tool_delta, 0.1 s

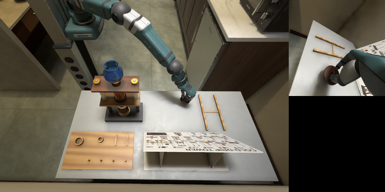R 247 722 435, 0 100 0, 80 0 -59, 4, tips 15 33 124, 16 59 125, 7 44 66. Base. Camera 787, 0 85 53, 100 1 0

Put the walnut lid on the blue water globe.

R483484450501500503496t502512497i502488496m500500498 B500500500
